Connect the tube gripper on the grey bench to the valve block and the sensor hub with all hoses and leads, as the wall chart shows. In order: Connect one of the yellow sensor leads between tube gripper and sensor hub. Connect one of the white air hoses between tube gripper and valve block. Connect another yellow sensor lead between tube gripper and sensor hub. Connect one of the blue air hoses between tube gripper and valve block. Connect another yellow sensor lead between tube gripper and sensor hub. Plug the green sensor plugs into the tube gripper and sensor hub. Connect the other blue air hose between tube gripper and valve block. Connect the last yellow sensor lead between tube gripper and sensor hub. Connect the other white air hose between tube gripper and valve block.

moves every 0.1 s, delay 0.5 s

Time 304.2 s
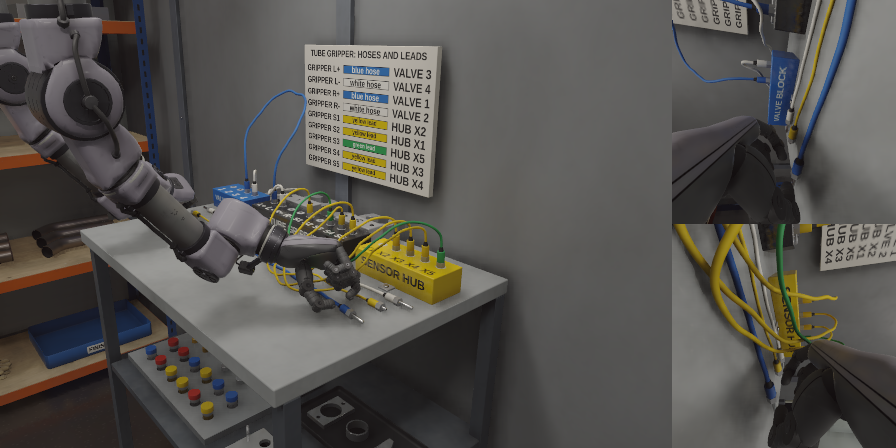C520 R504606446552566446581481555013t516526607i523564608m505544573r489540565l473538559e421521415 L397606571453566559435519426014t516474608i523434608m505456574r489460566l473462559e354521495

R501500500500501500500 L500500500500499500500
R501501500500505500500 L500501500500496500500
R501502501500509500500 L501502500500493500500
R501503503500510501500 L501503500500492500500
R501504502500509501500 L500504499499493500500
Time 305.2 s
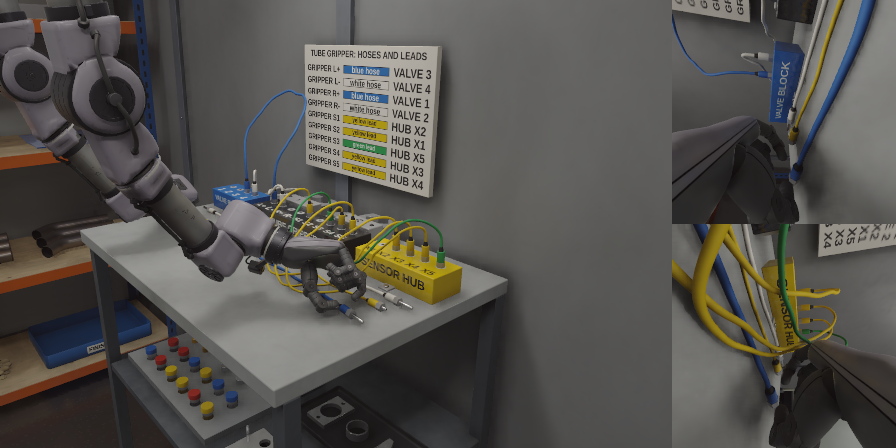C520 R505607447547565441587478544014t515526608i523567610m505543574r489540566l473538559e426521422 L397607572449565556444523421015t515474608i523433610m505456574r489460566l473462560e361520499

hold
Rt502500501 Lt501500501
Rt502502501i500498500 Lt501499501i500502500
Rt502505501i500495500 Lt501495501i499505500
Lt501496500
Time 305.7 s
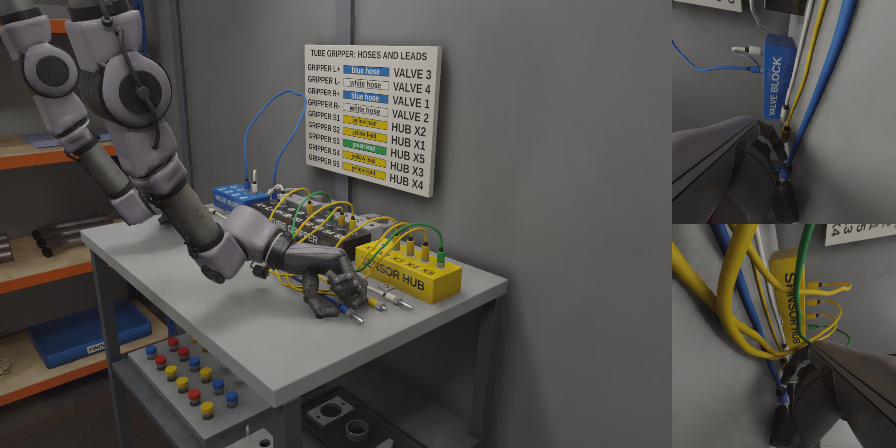C520 R505611447544565438589478540014t514526608i523567610m505543574r489540566l473538559e432519428 L397610572446565553447522418015t515474608i523433610m505456574r489460566l473462560e367519505

Rt501503500i499495500 Li499505500
Ri499495500 Lt501498500i499505500
Rt501502500i499495500 Li499505500
Rt501503500i499495500 Lt501498500i500505499
Rt501503500i500495500 Lt501497500i500505500
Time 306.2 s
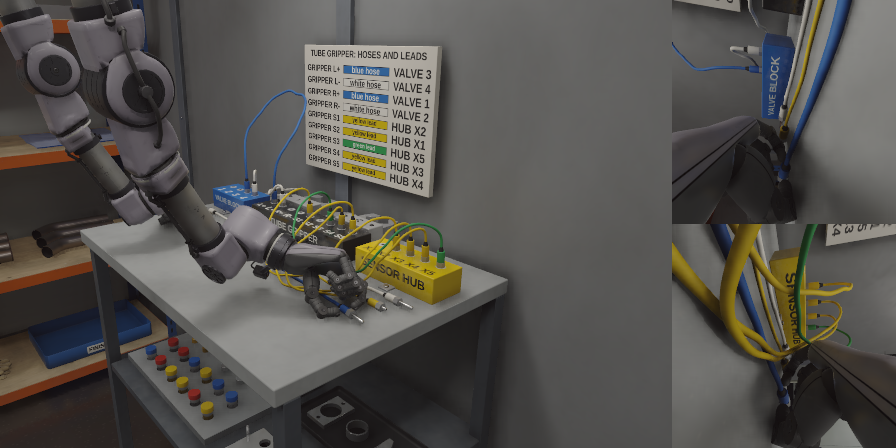C520 R505611447544565438589478540010t514529608i522564610m505543574r489540566l473538559e433519429 L397611572445565553447522418010t514471608i522436610m505456574r489460566l473462560e368519505

Rt501500499i500498499 Lt501501500i500501500
R499501499t501505498i499495497m500500499r500500499l500500499 Lt501498499i500503498m500500499r500500499l500500499
Rt501508496i499492495m500500497r500500497l500500497 Lt501494497i500505496m500500497r500500497l500500497
Rt501509496i499491495 Lt501492497i499507496
Rm500500497r500500497l500500498 Lt501494498i499506497m500500497r500500497l500500498
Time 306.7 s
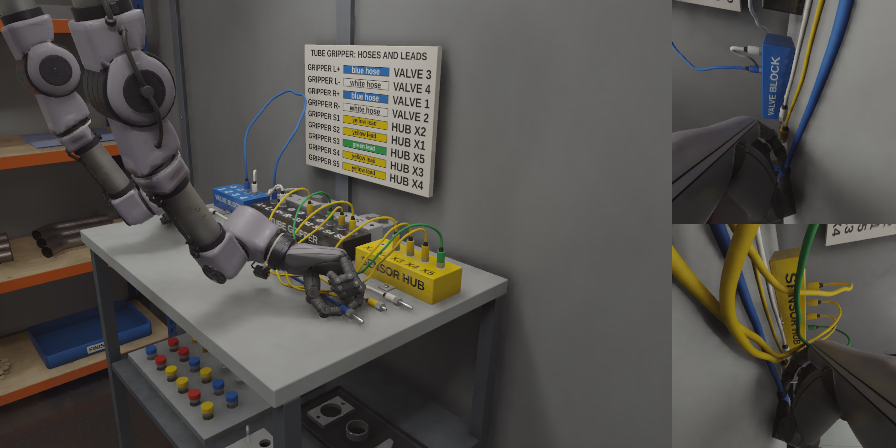C520 R505611448544565439589478540003t515532609i522557610m505543574r489540566l473538559e433519429 L397611572446565553447522418004t515468608i522443610m505456574r489460566l473462560e368519505

Rt502508497m500500497r500500497l500500498 Lt501496499i500504498m500500497r500500497l500500498
Rm500500497r500500497l500500498 Lt501497499m500500497l500500498
Rm500500497r500500497l500500498 Lm500500497r500500497l500500498
Li500504499m500500497r500499498l500499498
R499499500t502510496i499490494m500500497r500501497l500501498 L500498500t501496499i500505498m500500497r500499498
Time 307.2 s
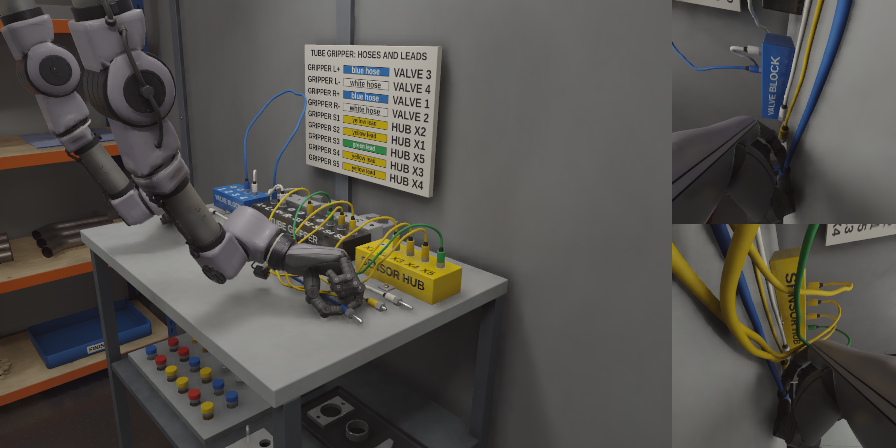C520 R505611447544565438589478540002t514533607i522556609m505543571r489540563l473538557e433519429 L397611572446565553447522418002t515467608i522444609m505456571r489460563l473462557e368519505

R498491499t503513495i499487493m500500497l500501498 L499490499t501494498i499506497m500500497r500499498l500499498
R495482497500500501500t502509497i499490495m500500497r500501498l500501498 L496482496500501499500m500499498r500499498
R485480489503497503500t502506498i499493496m500501498r500501499 L486481486498503497500t501493498m500499498l500499498
R475482480505493504500i499492496r500501499l500501499 L476482478495506495500t501492497i499508496r500499499
R466485472507490505500t502508497i499491495m500501499r500502499 L468485471493509494500t502490497i499510495r500499499l500499499
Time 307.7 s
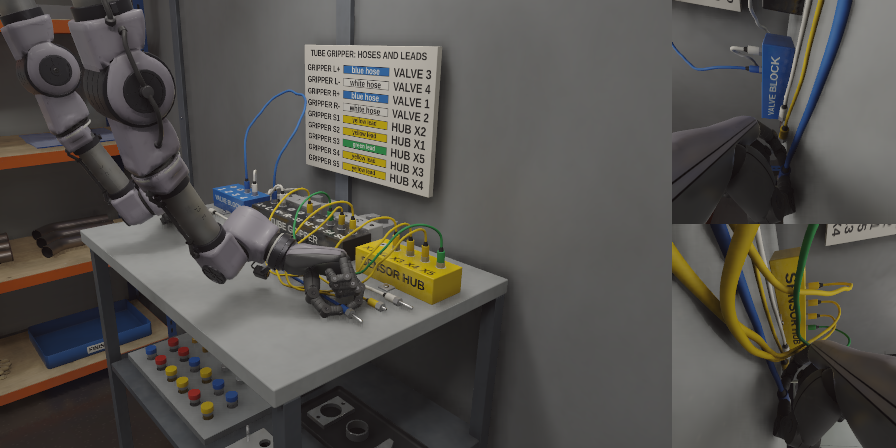C520 R505611447544565438589478540002t514533608i522556610m505544567r489540559l473538554e433519429 L397611572446565553447522418002t515467608i522444610m505456566r488459559l473462554e368519505

R463486469509489507500t502509496i499490494l500501499 L465486469492511492500t502489496i499511494
R467485474511489509500t502511496i499489493 L470486472490511490500t503488495i499512492
R475483482512490511500t503512495i499488492 L479483478488510490500t503487494i499514491
R485480493512492512500t503513494i499486491 L491480486487508490500
R492479500512494512500t503514494 L499479492486506490500
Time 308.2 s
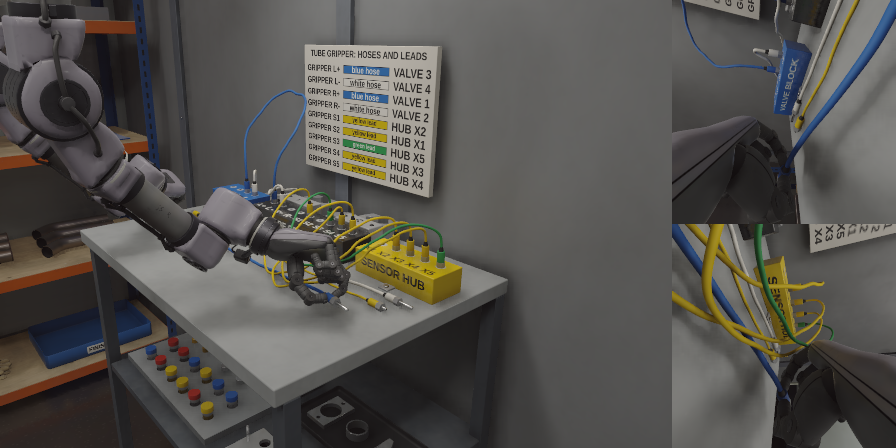C520 R497602442544571445587480545002t514533608i522556610m505545563r488542556l472539551e415521414 L390602565453571552443520420002t514467608i522444610m505455563r488458557l472460551e350521488

R497479504511496512500 L503479497486505491500
R497480505510496512500 L504479497487504492500
R496480505510495513500 L505479496486504492500
R497479506510495513500 L506479495485505493500
R497476509510495514500 L508477495484506492500
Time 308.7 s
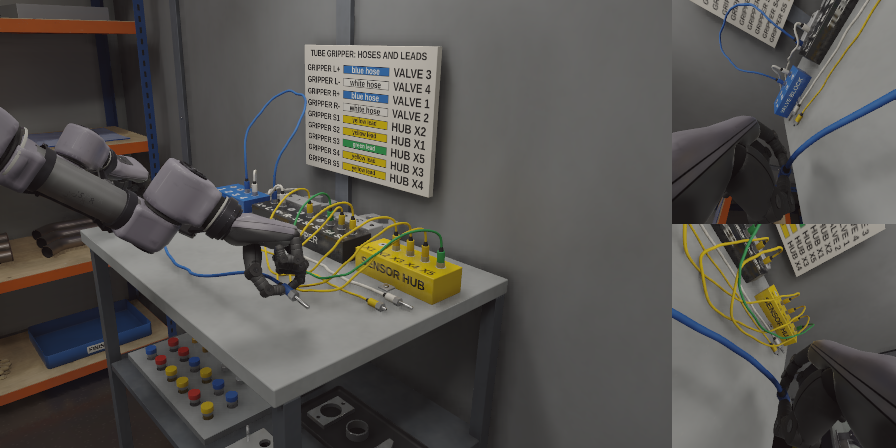C520 R483594432535589470582487556002t514534608i522556610m505545563r488543555l472540551e394513389 L379594552476588540432514428002t514466608i522444610m505455563r488457556l472460551e324514470

R496475509510495515500 L508476494484506492500
R496474510510494516500 L509474495483506493500
R497474510509494516500 L510474495483506494500
R498473512509494516500 L511472496483506494500
R498471513509494517500 L512471496482506494500
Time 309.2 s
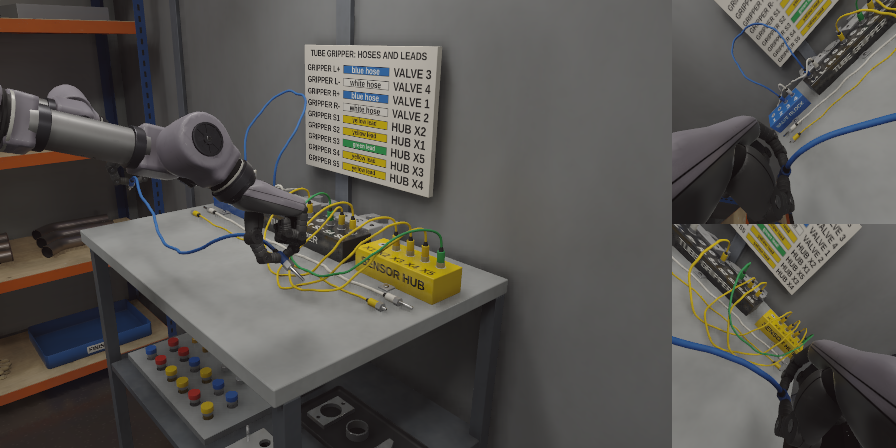C520 R480582436515599492578494562001t513534608i522556611m505545563r488543555l472540551e390510385 L383582549494599516428507431001t514466608i522444610m505455563r488457556l472460551e321511465

R499470513508494517500 L512471496481506494500
R499471513508495517500 L512471497482506494500
R499471513508495517500 L512471497482506495500
R499470513508494517500 L512471496482506495500
R499471512508494517500 L512471497482506495500
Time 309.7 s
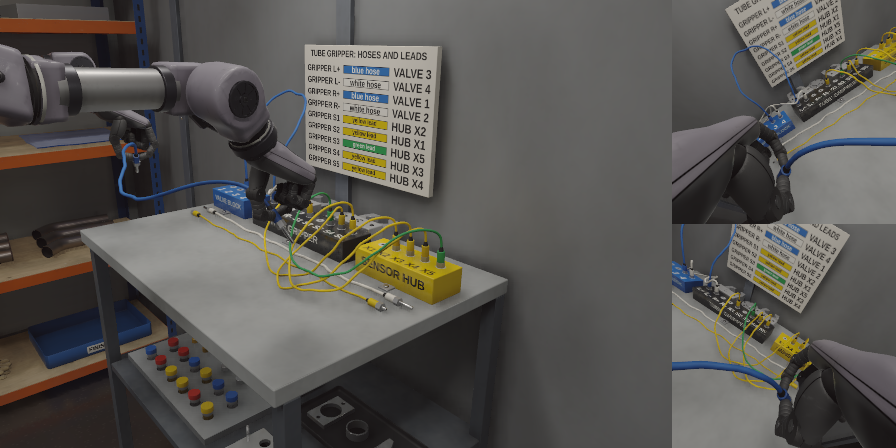C520 R477567443486599509571504570001t513535608i522556611m505545563r488543555l472540551e403508372 L389567545508599485420497440001t514466608i522444610m505455563r488457556l472460551e312511477

R499471513509495517500 L512471497482506495500
R501478510507496513500 L510478498486504496500
R502490504 L504490500493501498500
R501498500t505511495i499487491
R501500500500501501500t505507497i499491494 Lt503491496i499510493m500500499
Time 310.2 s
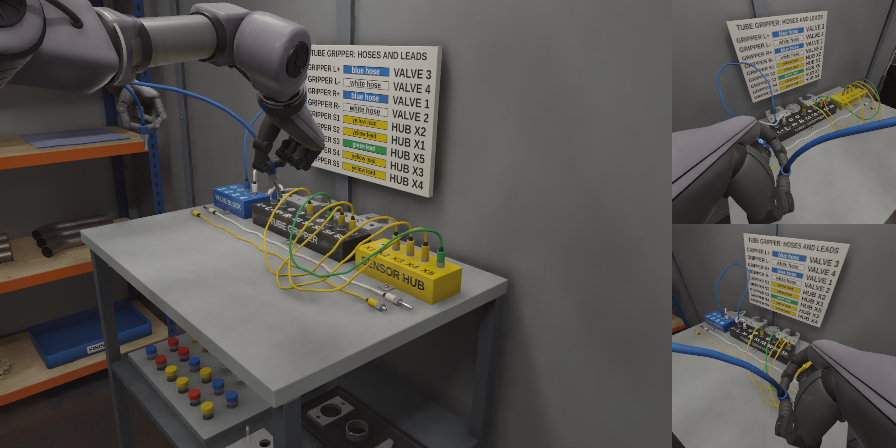C520 R474550451455587520559512580001t513535608i522556611m505545563r488543555l472540551e428502359 L396550541514587454412489453001t514466608i522444610m505455563r488457556l472460551e302508502

Rt504506498i499492495 L501500502499500500500t503495498i499507495
L501500501
hold
hold
hold
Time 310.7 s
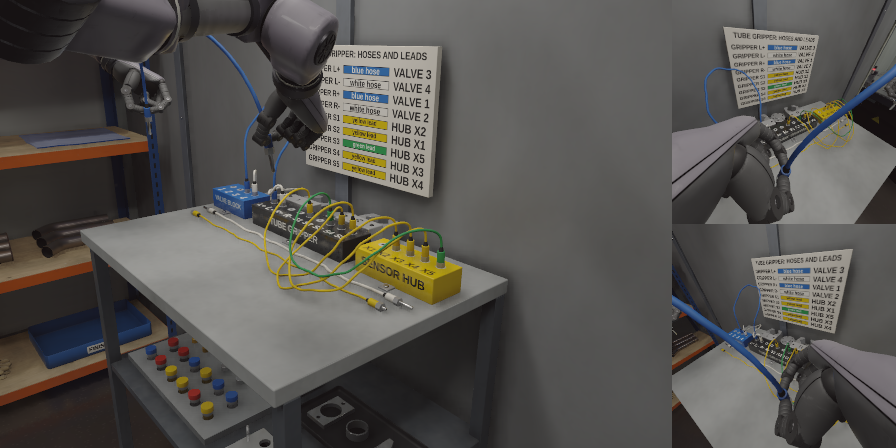C520 R473542454442578523553514583001t513534608i522556611m505545563r488543555l472540551e443495354 L399542539515578440410486460001t514466608i522444610m505455563r488457556l472460551e299504517

B501507500
B502519500
B503534500
B505546500
B506553500
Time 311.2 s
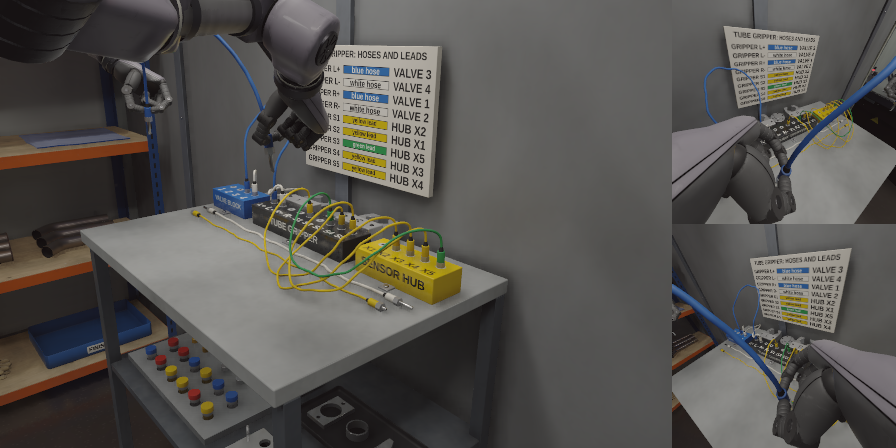C520 R474542454442578524554515583002t515534608i522556611m505545563r488543555l472540551e443494354 L400542539515578439409486460002t515467608i522444610m505455562r488457556l472460551e300504518

B506559500
B506560499
B506557499
B506551500
B504541500
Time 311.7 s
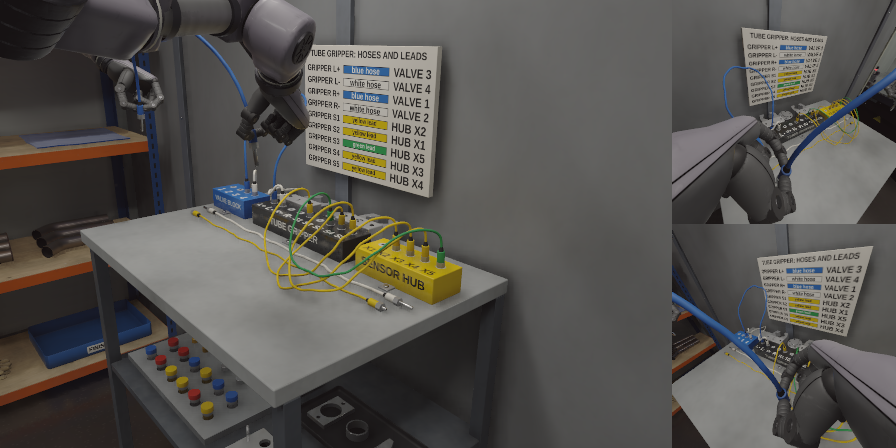C520 R464542467442578524554515583002t515534608i522556611m505545563r488543555l472540551e436494365 L390543552515578439410486460002t515467608i522444610m505455562r488457556l472460551e292504528

B503530500
B502516500
B504504500
B514499499
B530499498
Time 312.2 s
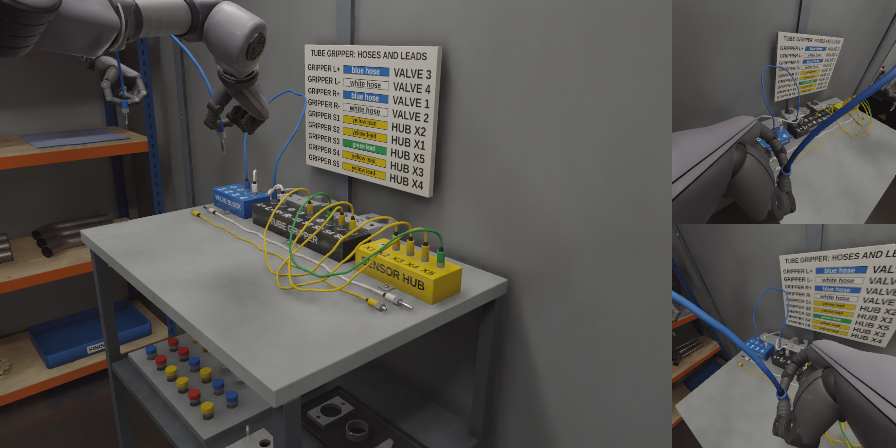C520 R446543493442578524554515583002t515534608i522556611m505545563r488543555l472540551e417494391 L372542578515578439409486460002t515467608i522444610m505455562r488457556l472460551e274504554

B543499497
B550500496
B547500496
B538500497
B521500499
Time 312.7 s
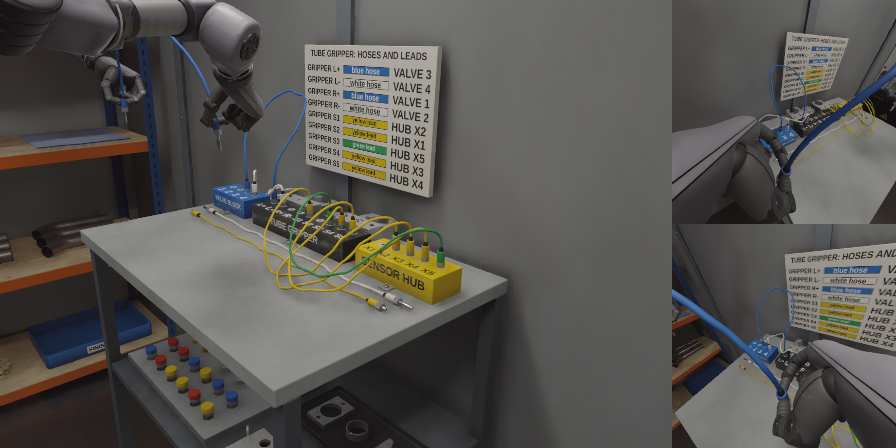C520 R445543500442578524554515583002t515534608i522556611m505545563r488543555l472540551e414494399 L372543585515578439409486460002t515467608i522444610m505455562r488457556l472460551e271504563

hold
hold
hold
hold
hold
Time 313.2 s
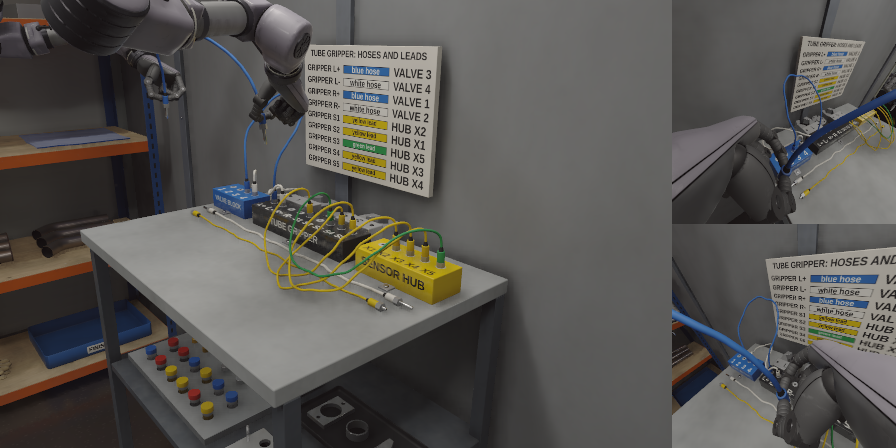C520 R464542515443578525555514582002t515534608i522556611m505545563r488543555l472540551e431494414 L392542601514578439409486461002t515467608i522444610m505455562r488457556l472460551e290504579

hold
hold
R508502522501496502500 L521502505498503499500
R515504544502493504500 L543504510495506499500
R519502556503491505500t501508497i499491495 L554502513495508498500t501493498
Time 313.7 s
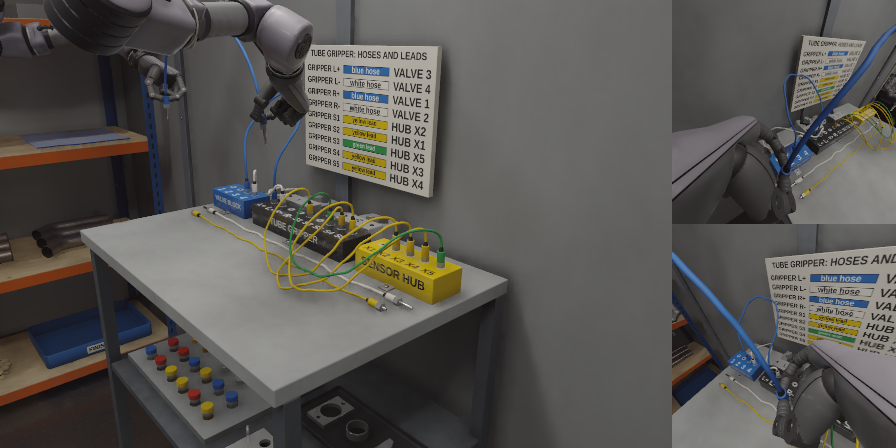C520 R464542514442578525555515582002t515534608i522556611m505545563r488543555l472540551e432494415 L391542601514578439409486461002t515467608i522444610m505455562r488457556l472460551e291504580

R516504553503491505500t501509496i499490494 L550504510495508498500t501492497i499509494
R515510551503491505500t502511495i499489493 L548510509495507498500t502491496i499510493
R513518548502492504500t503512494i499488492 L546517508496506499500t503489496i499511493
R509530539501494503500t504513494i499486491 L537530504497505499500t503488495i499512492
R504542527501496502500t504514494 L525541501498503499500t503487494i499513491
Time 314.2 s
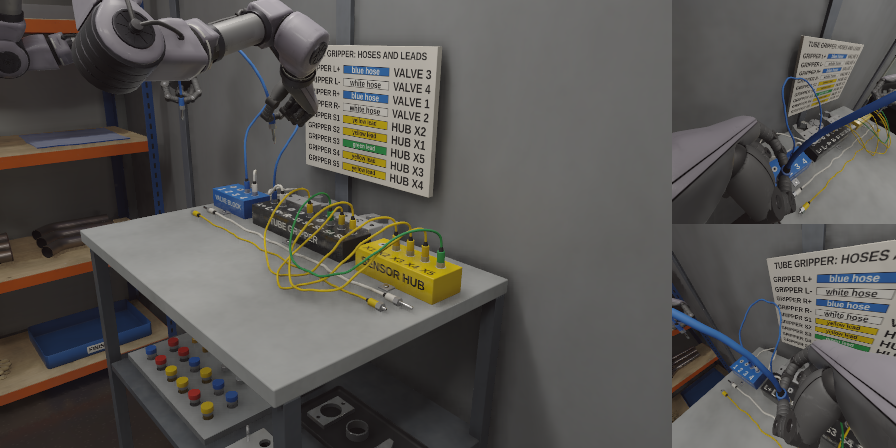C520 R468544527438575522549515586002t515534608i522556611m505545563r488543555l472540551e430507430 L403543603511575435407486467002t515467608i522444610m505455562r488457556l472460551e305513578

R499550516 L514550497
R497550507500500499500 L507551496501500500500
R496546502 L502546496
R498537502 L501537498
R499526501 L501526500
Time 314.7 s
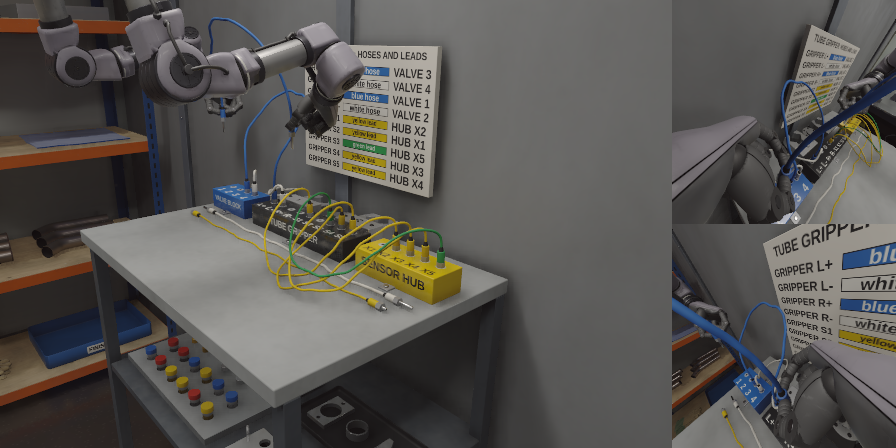C520 R474554552428568515534515593002t514534608i522556611m505545563r488543555l472540551e435518472 L427554607505568427403486481002t514467608i522444610m505455562r488457556l472460551e342519580

R500518500 L500519500
R501515499 L500515500
R501513500t503509496i499489493 L499513500t503491497i499510494
R500508500t503506497i500492495 L500508500t503495499i500507496
hold
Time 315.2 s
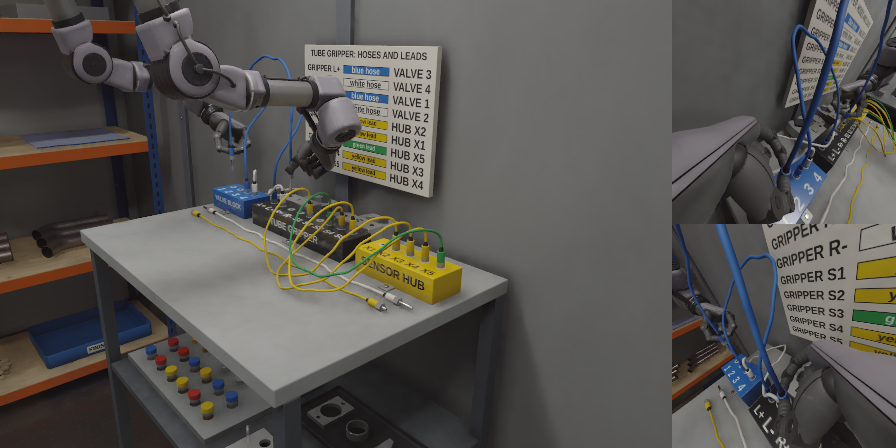C520 R472578556428567515532514594001t514534608i522556611m505545563r488543555l472540551e436517483 L430578605504568427403486482002t514467608i522444610m505455562r488457556l472460551e353517580

Lt502494498
hold
hold
hold
hold
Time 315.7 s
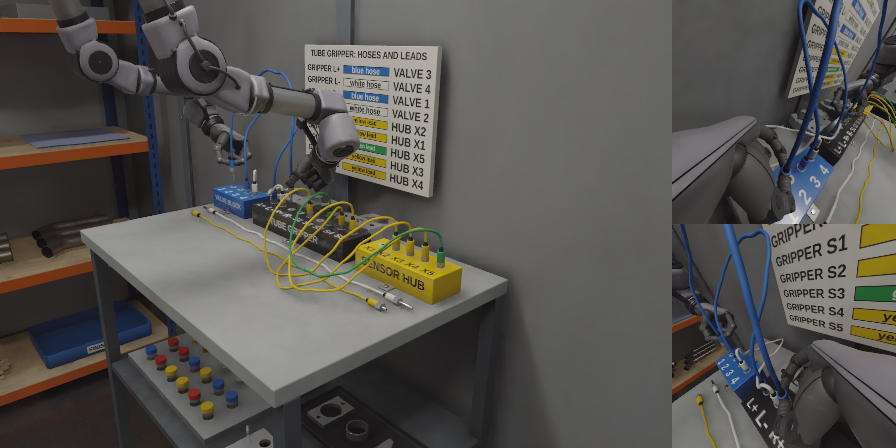C520 R472585555428568515533514593002t514534608i522556611m505545563r488543555l472540551e439516486 L430585605505568427403486481002t515467608i522444610m505455562r488457556l472460551e355516582

hold
hold
hold
hold
hold
hold
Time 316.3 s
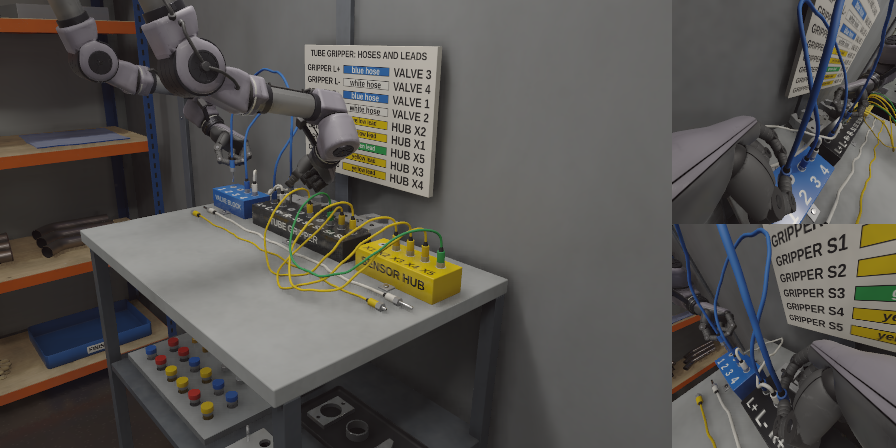C520 R472585555428568515533514593002t514533608i522556610m505545563r488543555l472540551e438516486 L430585605505568427403486481002t515467609i522444610m505455562r488457556l472460551e355516582

hold
R500501500 L500501501
R500503500499500498500 L500503501501500500500
R500505501 L499504500503500499500
R499505501499500498500 L499505499503500499500
R500505500 L500506500502500499500
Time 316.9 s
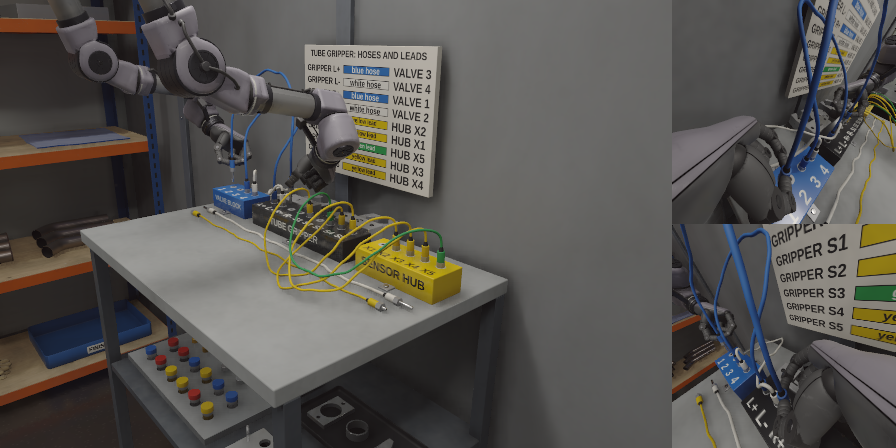C520 R472585555428568515533514593002t514533608i522556610m505545563r488543555l472540551e438516486 L430585605505568427403486481002t515467609i522444610m505455562r488457556l472460551e355516582

R500505500500500498500 L501505501
R501504500 L500504500501500500500
R500505500 L500504500
R500505500 L500505499
R500504500 L501505500
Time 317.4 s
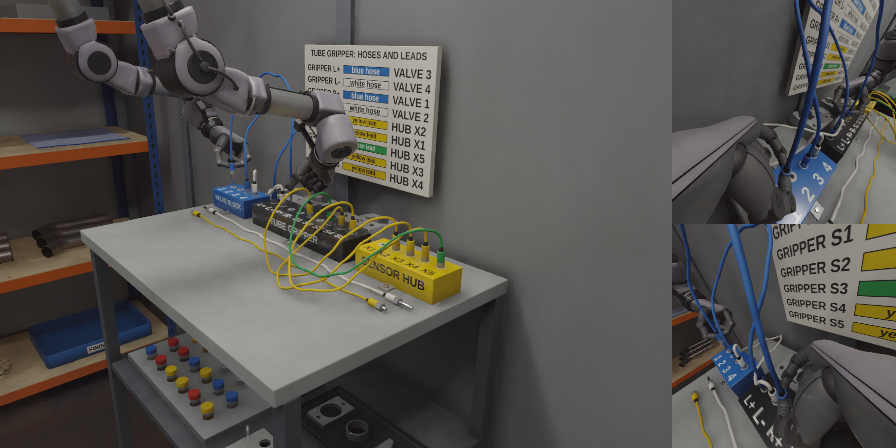C520 R472587555430570514533515593002t514533608i522556610m505545563r488543555l472540551e438516487 L430587605505571430403488481002t515467609i522444610m505455562r488457556l472460551e355517581

R500504500 L500504500
R501503500 L500503500
hold
R500501500
hold
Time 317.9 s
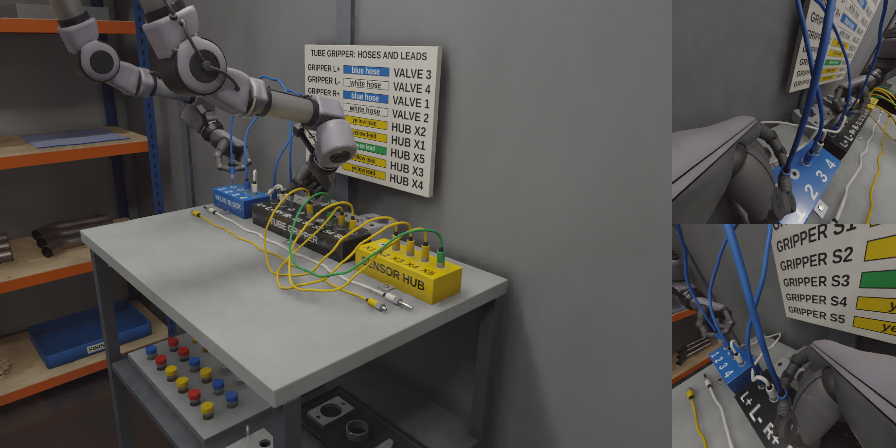C520 R472590555431571514533514593002t514533608i522556610m505545563r488543555l472540551e438516488 L430590605505572430403489481002t515467609i522444610m505455562r488457556l472460551e356516582

hold
hold
hold
L499500499
hold
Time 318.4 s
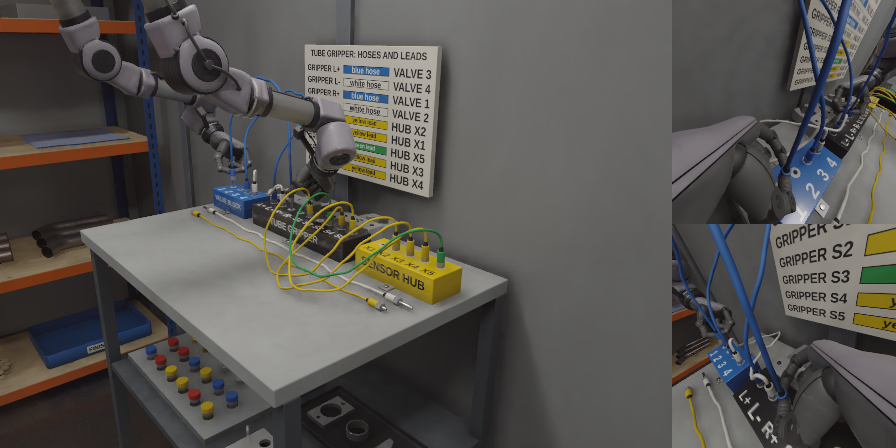C520 R473591556431571514534514593002t515533608i522556610m505545563r488543555l472540551e439515489 L430591605505572430403489481002t515467609i522444610m505455562r488457556l472460551e357516582

hold
hold
hold
hold
hold
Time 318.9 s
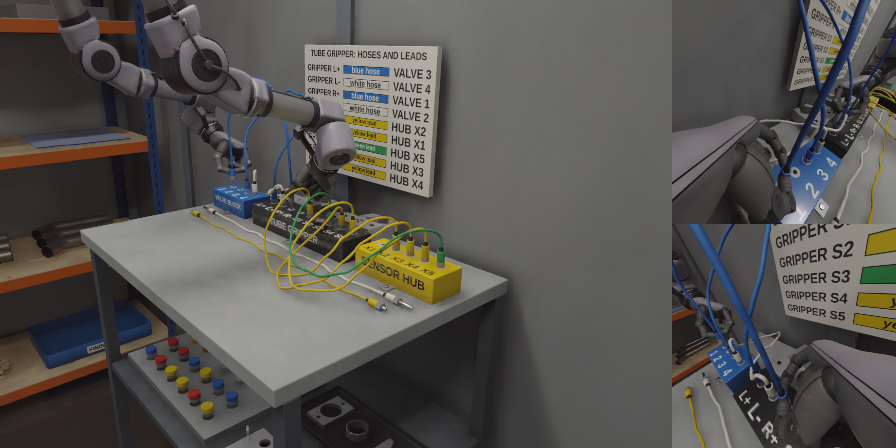C520 R473591556431571514534514593002t515533608i522556610m505545563r488543555l472540551e439515489 L430591605506572430403489481002t515467609i522444610m505455562r488457556l472460551e357516582

hold
hold
hold
hold
R500496500
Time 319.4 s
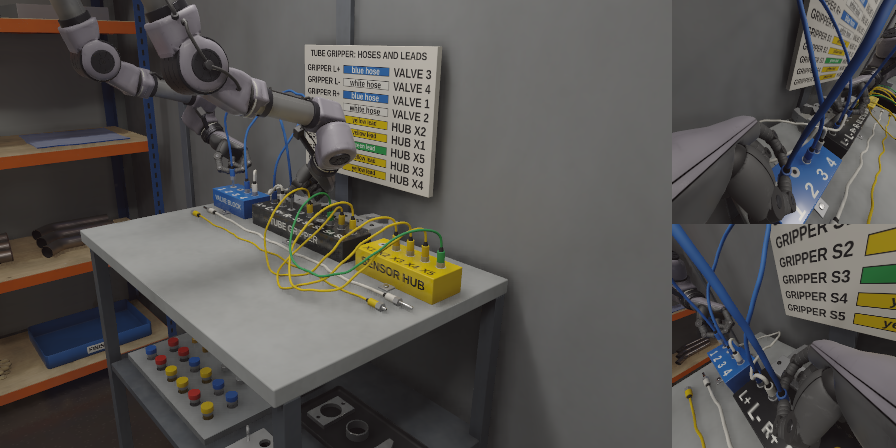C520 R473591556431571514534514593002t515533608i522556610m505545563r488543555l472540551e439515489 L430591605506572430403489481002t515467609i522444610m505455562r488457556l472460551e357516582

R500493500
R500491500
R500492500501500501500
R500494500503500501500
R500497500505500501500
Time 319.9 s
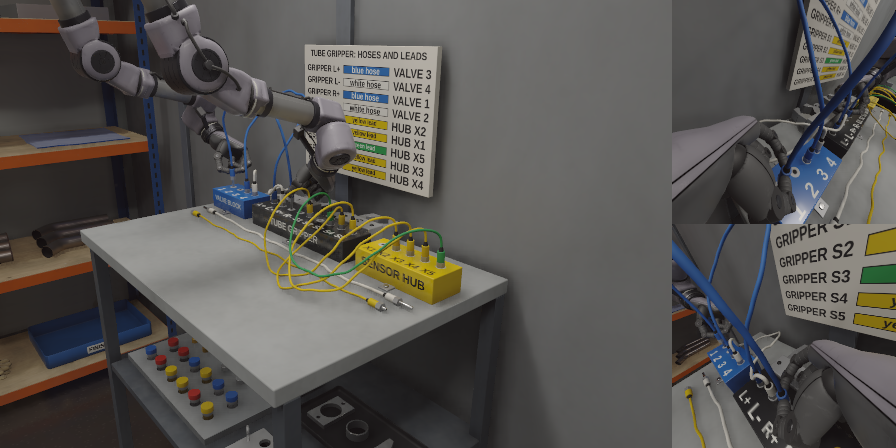C520 R473591556431571514534514593002t515533608i522556610m505545563r488543555l472540551e439515489 L430591605506572430403489481002t515467609i522444610m505455562r488457556l472460551e357516582

R500499500504500501500
hold
hold
hold
hold
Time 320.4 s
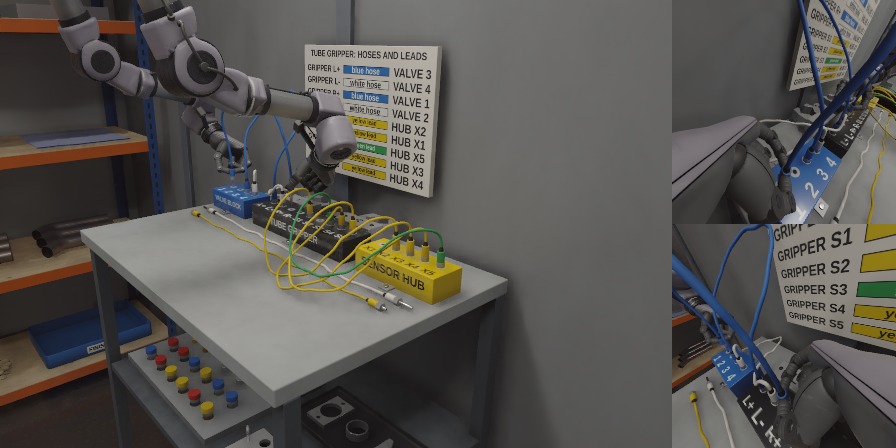C520 R473587556431570516533511594002t515533608i522556610m505545563r488543555l472540551e438516486 L430591605506572430403489481002t515467609i522444610m505455562r488457556l472460551e357516582

hold
hold
Rt501507497i500493496
R500501500498500500500 Lt500494498
R499502500496500500500
